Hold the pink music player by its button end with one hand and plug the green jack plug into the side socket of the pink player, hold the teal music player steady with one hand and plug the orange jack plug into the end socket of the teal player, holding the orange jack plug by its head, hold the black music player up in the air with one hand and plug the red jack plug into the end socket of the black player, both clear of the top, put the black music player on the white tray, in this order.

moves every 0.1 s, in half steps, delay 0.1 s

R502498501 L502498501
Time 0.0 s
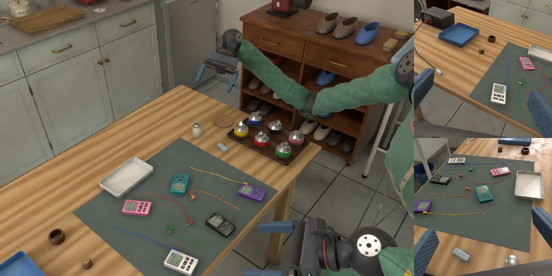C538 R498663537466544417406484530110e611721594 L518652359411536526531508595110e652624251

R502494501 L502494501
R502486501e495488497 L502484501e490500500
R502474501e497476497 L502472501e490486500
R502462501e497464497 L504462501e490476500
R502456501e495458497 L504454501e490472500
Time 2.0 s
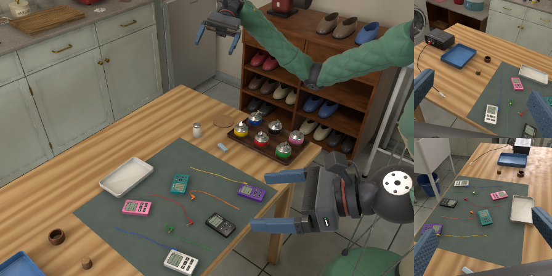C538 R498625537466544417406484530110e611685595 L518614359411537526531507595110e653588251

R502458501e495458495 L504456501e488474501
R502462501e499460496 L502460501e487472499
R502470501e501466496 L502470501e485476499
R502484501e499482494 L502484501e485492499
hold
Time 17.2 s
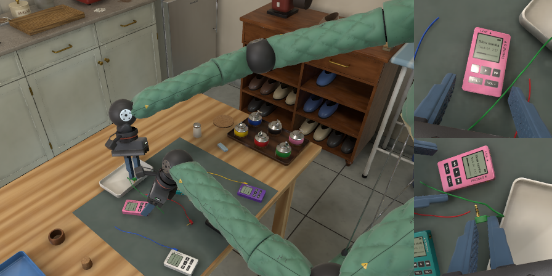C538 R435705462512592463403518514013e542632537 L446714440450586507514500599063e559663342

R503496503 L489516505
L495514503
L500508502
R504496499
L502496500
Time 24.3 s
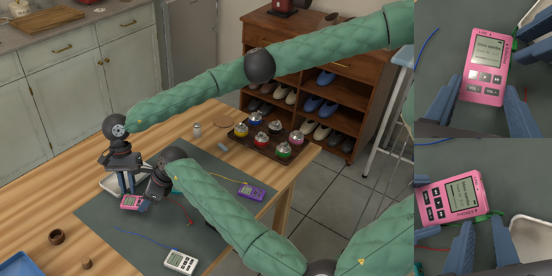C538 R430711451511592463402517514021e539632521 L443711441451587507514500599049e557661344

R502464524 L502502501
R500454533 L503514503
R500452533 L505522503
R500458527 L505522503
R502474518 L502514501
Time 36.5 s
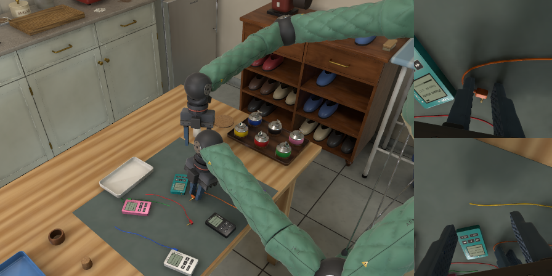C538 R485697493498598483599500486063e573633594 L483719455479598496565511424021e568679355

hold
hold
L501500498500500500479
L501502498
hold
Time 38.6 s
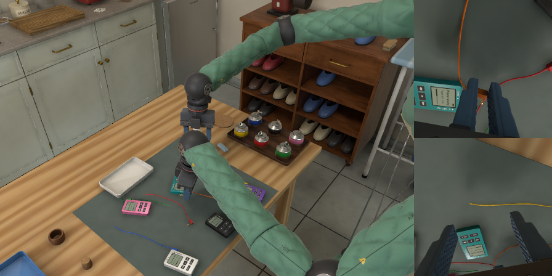C538 R485697493498598483599500486063e573633594 L477712449488599505468501405013e558663343

L491496488500572498500
R501498496 L491494490502572500500
R492506485 L493498489502572500500e483472496
R480514468 L491496488504574501500e483472498
R463522447 L491498488505572503500e486478501
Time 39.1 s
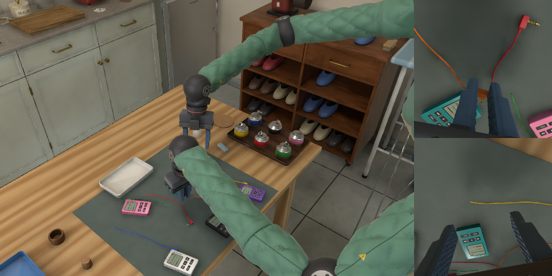C538 R484698491498598483599500486063e573633593 L475711446495599511416502446013e554655339

R451530431 L491498488505570503500
R455544433 L491498490505568503500
R465552447 L491500490507562504500
R479548470 L493498496505546505500
R490536486 L496496499503532503500
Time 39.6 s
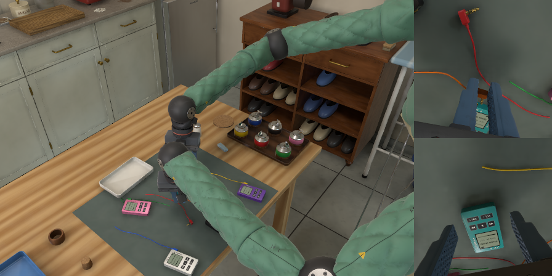C538 R472709476498599483599499486063e563639577 L472712444502598517400501503013e552650337

R499520496 L498496500
L500498500500504500500
hold
L502498500
hold
R501496498
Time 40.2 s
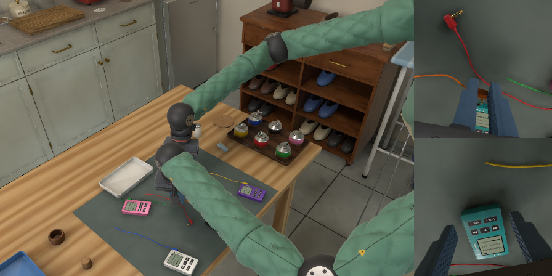C538 R471713475498599483599500486063e562642574 L471712444503598518401500514013e552649337

hold
L503498503
hold
hold
hold
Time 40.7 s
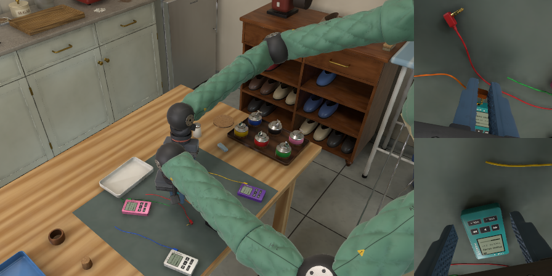C538 R471713475498599483599500486063e562642574 L471712444503598518401500514013e551649337

R501510496 L504510507
R501522494 L504524516
R501524494500498500500 L503528522500502500500
R500516498 L502520518
R502508500 L503510512
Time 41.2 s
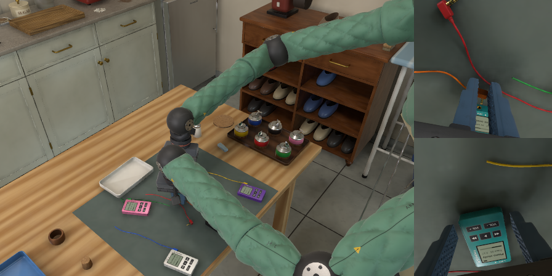C538 R471718474498598483599500487063e562643572 L471717448503598518401500514013e551651340

hold
hold
R502496500500500500460
R502496500500500500460
R502498500500500500460
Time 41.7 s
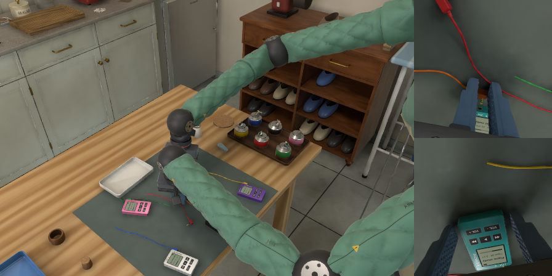C538 R471719474498598483599500487063e562644572 L472718449503598518401500515013e551652342

R502498500500500500460
R502498500500500500490
R502498500500500500490
R502498500500500500490
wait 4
R502498500498500500500
hold
hold
L502496501510500498500
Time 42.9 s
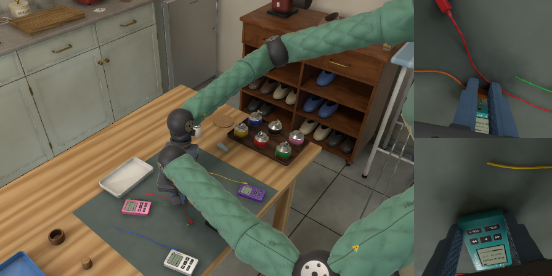C538 R471718474498598482599500487049e562644572 L471718449503598518401500515013e551652342

L503496503520500497500
L503498503
L503498503506500501500
R502498500 L501496506
L503496503
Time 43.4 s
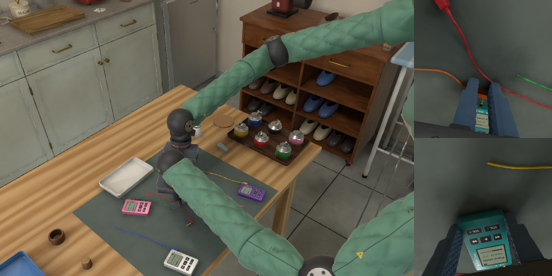C538 R471719474498598482599500487049e562644572 L472718450504596527401500515013e553654340

L503496505
L503498503
L503498503
L503496503
L503496505
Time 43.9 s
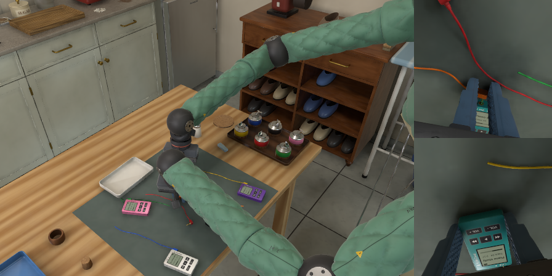C538 R471719474498598482599500487049e562644572 L472718451504596527401500514013e553654341

L501496506
hold
hold
L502496501
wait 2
L503496505
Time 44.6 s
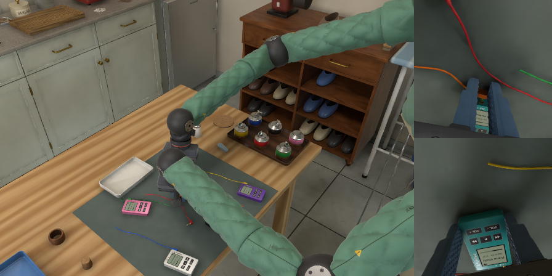C538 R471719474498598482599500487049e562644572 L472718452504596527401500514013e553654341

R501498496 L504496509502500500500
R501498496498502500500 L503496512e490498519
R503498493 L503496512
L505496511
R502498491 L505498513
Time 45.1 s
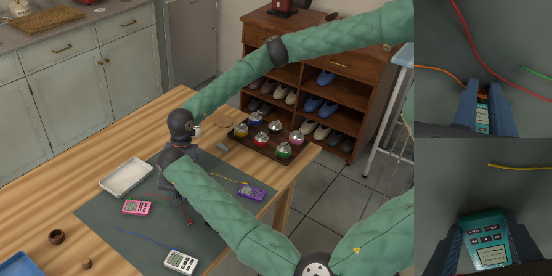C538 R471719475498598482599500486049e562644572 L472718453504596526401500514013e552653342

L505498513504500499500
R502496489496502501500 L505498513
L505498513
R502496489 L505498511
hold
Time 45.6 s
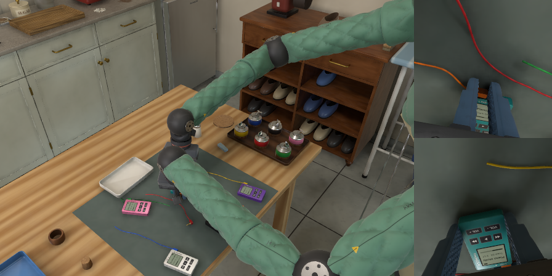C538 R471719474498598482599500486049e562644572 L472718454504596527401501514013e552654343

hold
R500496492 L503498505
R501498496498500500500 L505498503502500500500
R501498498 L504498499
R502498500500500500500 L503498497500500500500
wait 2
L501498498500500500510
L502496500500500500506
hold
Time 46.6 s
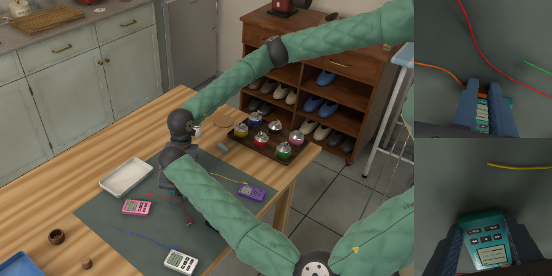C538 R471719474498598482599500487049e562644572 L472718454504596527401500514013e552654343

L501496498
L499496488
L499496478
L500496482
hold
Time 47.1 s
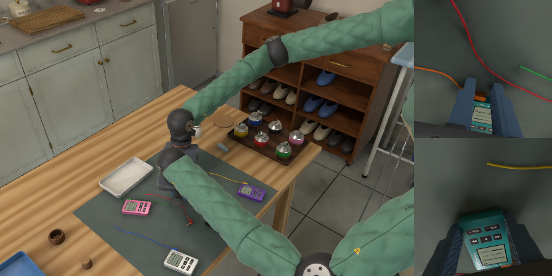C538 R471719474498598482599500486049e562644572 L472718452504596527401500514019e553654341

hold
L502498501500500500481
hold
L502498500
hold
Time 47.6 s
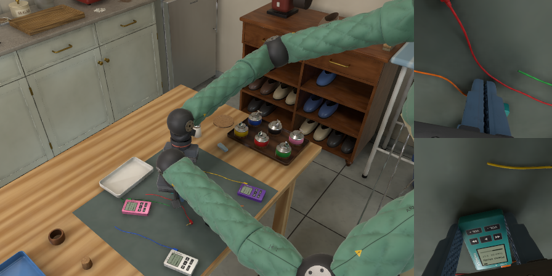C538 R471719474498598482599500486049e562644572 L472718451504596527401500514000e553654341

L502498500
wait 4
L501496504
L501496506
R501498498 L504498507
R501498496498500500500 L504498507
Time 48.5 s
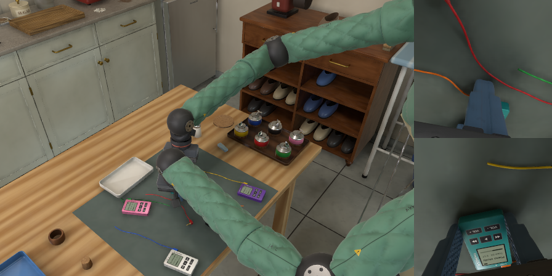C538 R471719474498598482599500486049e562644572 L472718452504596527401500514000e553654341

R501498494 L504498507
R503498493 L501496506502500500500
R502496491498502500500
R502496491496502501500 L504496507
hold
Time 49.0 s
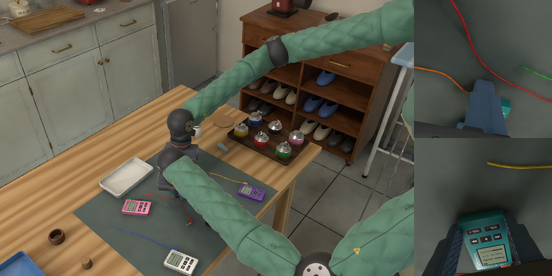C538 R471719474498598482599500486049e562644572 L472719453505596527401501514000e552654342

hold
R503498493498500500500 L503496505
R503498495 L502496501
R501498498500500500500 L501496498500500500500
R502498500 L503498495
hold
R502498500500498500500
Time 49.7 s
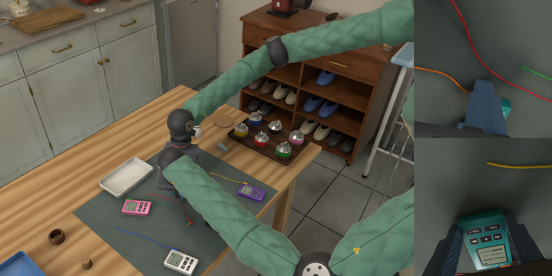C538 R471719474498598482599500486049e562644572 L472718453505596527401501514000e552654342

hold
hold
L501496498500500500521
hold
hold
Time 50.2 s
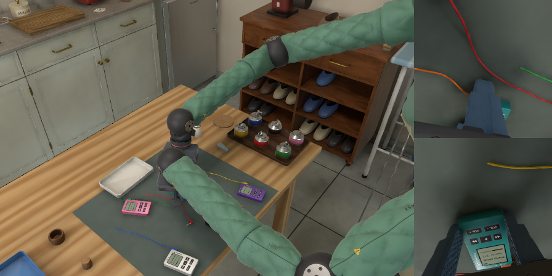C538 R471719474498598482599500487049e562644572 L472718452505596527401501514000e552654342

hold
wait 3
R502498500502502501500
R502498500502502501514
hold
hold
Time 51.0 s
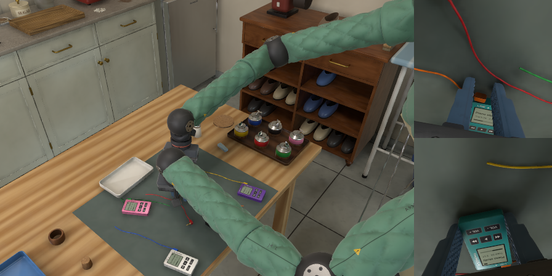C538 R471718474497598482599500486049e562644572 L472718452505596527401501514021e553654342

L502498500
hold
hold
R502494500 L502494500
R504480501 L504480493
R509462504 L509464486
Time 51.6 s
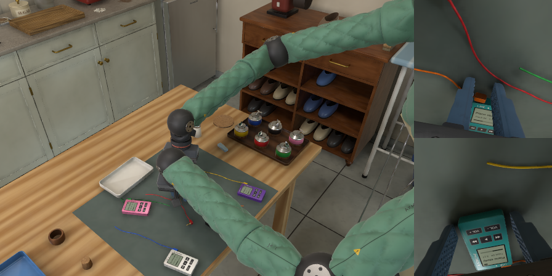C538 R471719474497598483599500486063e562644572 L472718452505596527401501514021e552654342

R520444514500498500500 L519450469500500502500
R534430521500492502469e505470532 L533442449500502502540
R547424526502476508500 L546436427502514508540
R555428526503456512500 L558436416504526516540
R554442518504444516500 L563444411504540524540
